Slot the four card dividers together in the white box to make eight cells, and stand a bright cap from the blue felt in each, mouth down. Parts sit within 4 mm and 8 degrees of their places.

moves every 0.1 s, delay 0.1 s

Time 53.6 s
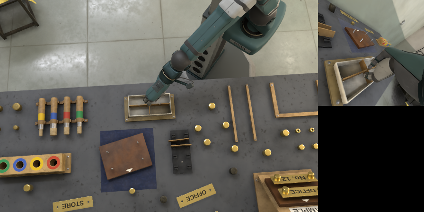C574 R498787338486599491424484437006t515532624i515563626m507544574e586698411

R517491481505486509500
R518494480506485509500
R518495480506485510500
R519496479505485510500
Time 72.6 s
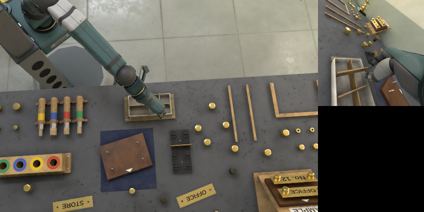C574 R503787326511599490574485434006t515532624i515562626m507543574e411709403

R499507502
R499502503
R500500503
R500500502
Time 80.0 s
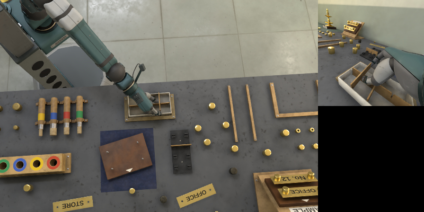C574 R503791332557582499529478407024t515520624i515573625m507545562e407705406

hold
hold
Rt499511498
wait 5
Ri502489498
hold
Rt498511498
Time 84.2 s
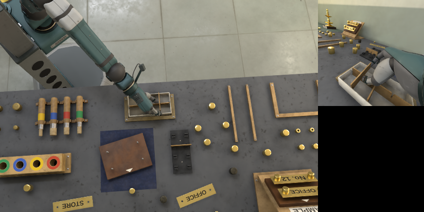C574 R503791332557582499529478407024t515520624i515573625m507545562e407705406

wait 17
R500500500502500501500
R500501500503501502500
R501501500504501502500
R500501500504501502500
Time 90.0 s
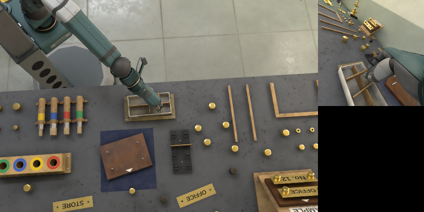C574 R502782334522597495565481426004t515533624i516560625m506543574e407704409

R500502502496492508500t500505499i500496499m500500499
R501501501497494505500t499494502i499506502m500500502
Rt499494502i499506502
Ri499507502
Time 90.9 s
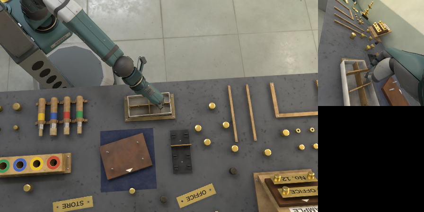C574 R502783335512599490576484437005t515532624i516561625m506543574e408705408

R500505500
R500503500
R500502500
R500502500
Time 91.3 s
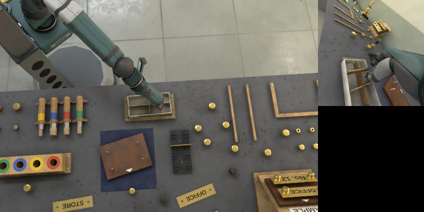C574 R502785335512599490576484437005t515532624i516561625m506543574e408705408

R500502500
hold
hold
R500500500
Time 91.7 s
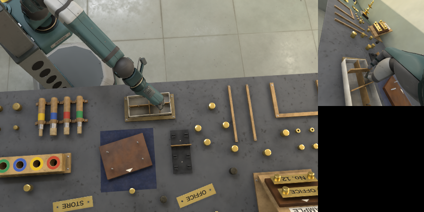C574 R502785335512599490576484437005t515532624i516561625m506543574e408705408

hold
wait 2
R501500500
R501498501
R500497503
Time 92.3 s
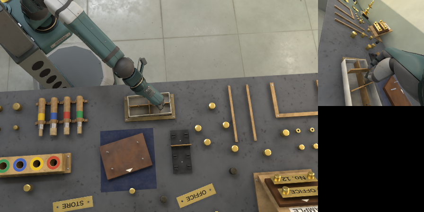C574 R502785335512599490576484437005t515532624i516561625m506543574e408705408

R498496507500499500500
R498496511
R498499511500499500500
R498501509500499500500
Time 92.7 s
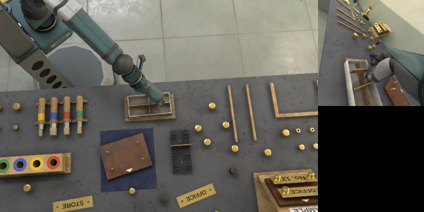C574 R501784338512599490576484437005t515532624i516561625m506543574e407704410

R499501506
hold
hold
hold
R500502501
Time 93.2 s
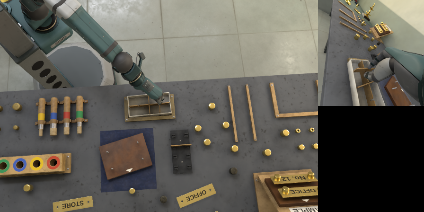C574 R501784340513599490577484438005t515532624i516561625m506543574e406703411

R500503502
R500504502
R500503501
R500503500
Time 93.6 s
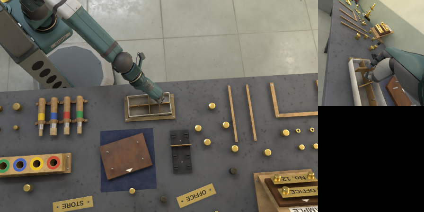C574 R501785340513599490577484438005t515532624i516561625m506543574e406703411

R499504500
R499504500
R500503500
hold
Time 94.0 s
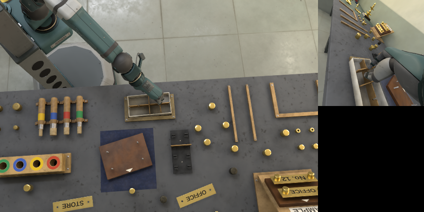C574 R501787340513599490577484438005t515532624i516561625m506543574e407703411

hold
hold
R500502500i499501500
R500503500
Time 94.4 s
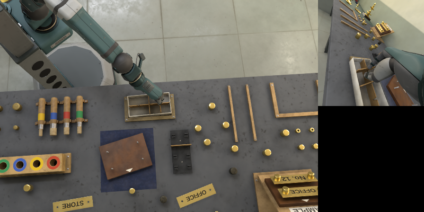C574 R501787340513599490577484438005t515532624i516561625m506543574e407703411

R500505500
R500506500
R500506500
R500505500
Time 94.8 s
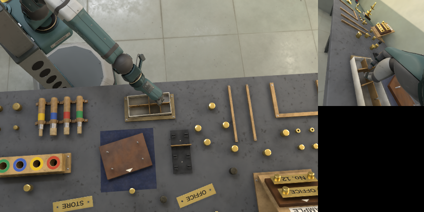C574 R501789340513599490577484438006t515532624i515562625m506543574e407704410

R500504500
R500504500
R500504500500500501500
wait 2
R500496499501501500500
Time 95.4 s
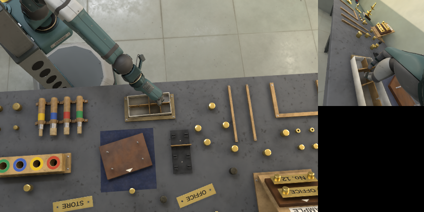C574 R501790340513599490577484438006t515532624i515562625m506543574e408704410

R501489497502503499500
R505485490504507495500
R507487484505510492500
R509492480506512490500
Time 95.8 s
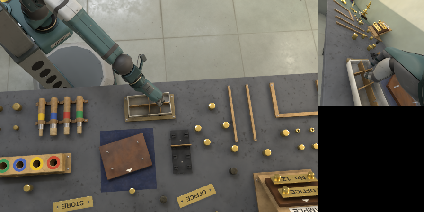C574 R502785338517598493572483432006t515532624i515562625m506543574e407704410

R510495478507513490500
R510495477507513489500
R510496477506512489500
R510497477506512489500
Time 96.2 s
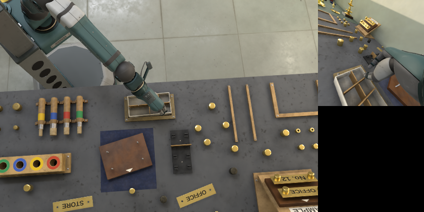C574 R507783329531595498555481419006t515532624i515562625m506543574e410707406

R511499477507512489500
R510500477507512489500
R510499476507512488500
R510499476507512488500
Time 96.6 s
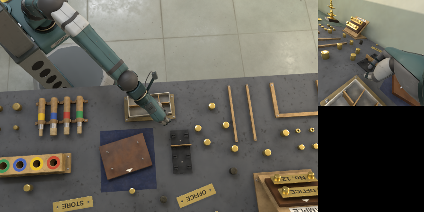C574 R512782319546589501536483409006t515532624i515562625m506543574e413713400

R511501477507511488500
R511501477506511488500
R510501476506511487500
R510502476507511487500
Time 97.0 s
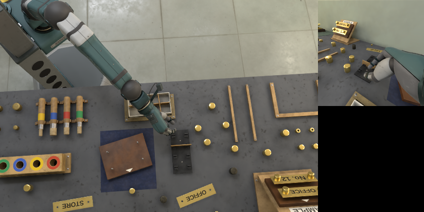C574 R517782310559580502520487403006t515532624i515562625m506543574e417719395

R510504477507510488500
R510505478507509488500
R509506480506509488500
R506507485505507491500
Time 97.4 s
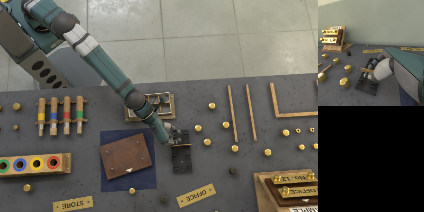C574 R523783299575567499502497400006t515532624i515562625m506543574e420728390

R503506491503504494500
R501503496501502497500
R500501498500501498500
R500501499
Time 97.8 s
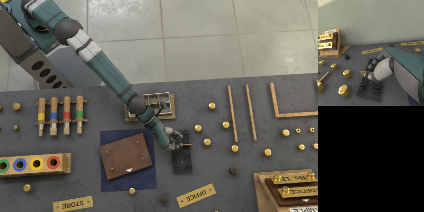C574 R525785296579561498496501400006t515532624i515562625m506543574e422734387

hold
hold
hold
R500504496
R500509492500501500500
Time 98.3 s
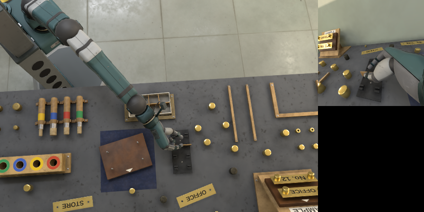C574 R525785296580560497496501400006t515532624i515562625m506543574e422734387

R500512493
R500511496
R500509499
R500507500
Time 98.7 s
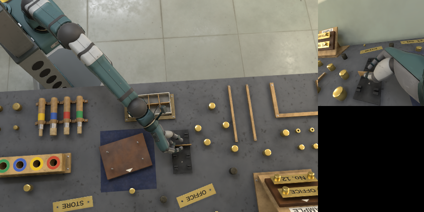C574 R525789293580560497495501400006t515532624i515562625m506543574e423738385

R500505500
R500505500
R500504500
hold
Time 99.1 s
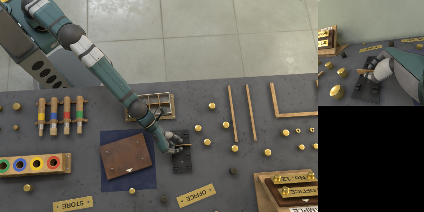C574 R525792293580560497495501400006t515532624i515562625m506543574e423739385

hold
R500501500
hold
hold
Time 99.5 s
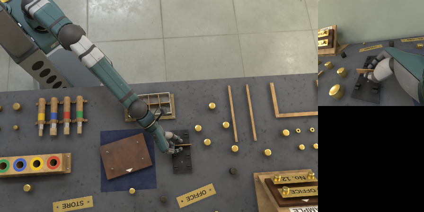C574 R525792293580560497495501400006t515532624i515562625m506543574e423739385

Rt500505500i501495500
hold
Rt500505500i501495500
Rt500504500i500495500
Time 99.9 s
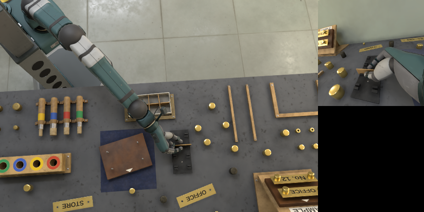C574 R525792293580560497495501400001t515535624i516559626m506543574e423739385

Rt500504500i500495500
Rt500504500i501495500
Rt500505500
Rt500502499i501496499
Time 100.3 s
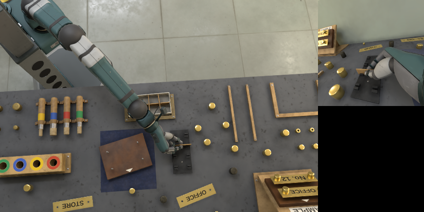C574 R525792293580560497495501400000t515539625i516555626m506543574e423739385

R500500500t501506497i501492497m500500498
R500495500m500500497
R500487501t501507498m500500497
R500478501t500506499i500496499m500500497
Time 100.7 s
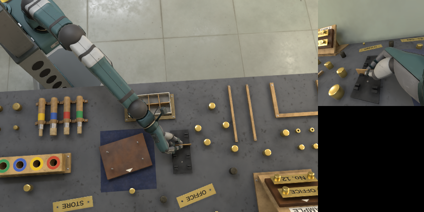C574 R525792293580560497495501400000t515539624i517553626m506543572e423739385

R500473500m500500497
R500477500i501495499
R500484500i501494498
R501492500
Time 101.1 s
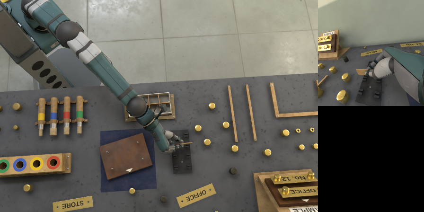C574 R525782293580560497495501400000t515540625i516554626m506543569e422735386

R501496500
hold
hold
hold
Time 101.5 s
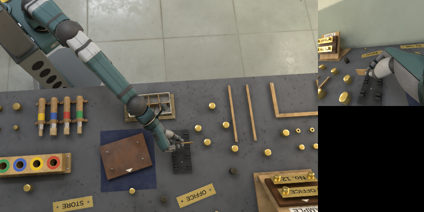C574 R525780293580560497495501400000t515540625i516553626m506543568e422735386

hold
B503500497
B508500493
B513500488
B518500483
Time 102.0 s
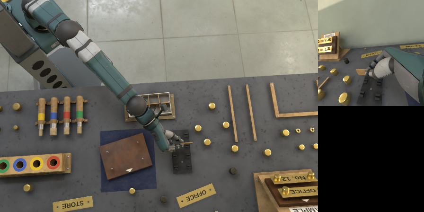C574 R525780293580560496494501400000t515540625i516553626m506543568e423735387

B524500479
R499500500 B530499474
R500500500 B534499469
R499500499 B539499466
